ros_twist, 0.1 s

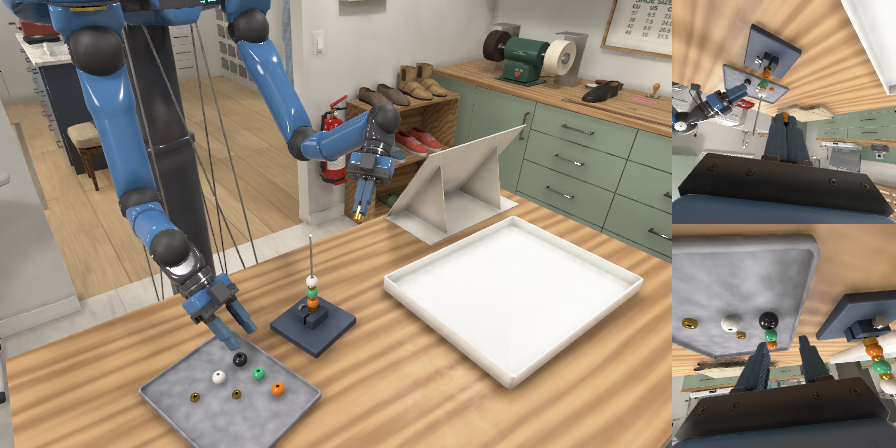R 610 -291 69, 67 16 -73, -22 98 1, 42. L 653 26 242, 27 -69 -67, 93 36 0, 5. Base. Camera 1186 -654 730, -57 64 -52, 75 66 0

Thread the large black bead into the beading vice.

right_twist: {linear: {x: 0.002, y: -0.049, z: -0.016}, angular: {x: 0.00, y: 0.00, z: 0.00}}
right_gripper: {position: 0.042}
left_twist: {linear: {x: 0.000, y: 0.000, z: 0.000}, angular: {x: 0.00, y: 0.00, z: 0.00}}
left_gripper: {position: 0.000}
cmd_vel: {linear: {x: 0.000, y: 0.000}, angular: {z: 0.00}}
